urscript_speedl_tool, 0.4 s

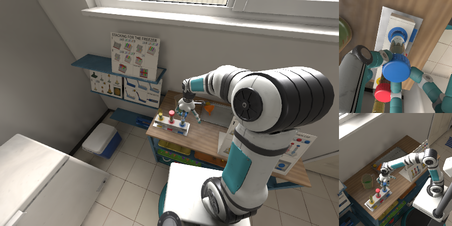R 105 622 474, -1 100 4, -83 1 -55, 35, tips 0 -21 147, 109 -35 132, 15 23 146, -16 24 146, -43 -14 147. Base. Camera 819, 0 79 61, 100 0 0

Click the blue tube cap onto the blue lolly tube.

speedl(in_tool([0.001, 0.001, 0.013, 0.00, 0.00, 0.00]), a=5)
rq_move(223)
set_thumb([0.000, 0.000, 0.000])
set_index([0.000, 0.000, 0.000])
set_middle([0.000, 0.000, 0.000])
set_ring([0.000, 0.000, 0.000])
set_little([0.000, 0.000, 0.000])
set_base([0.000, 0.000, 0.000])
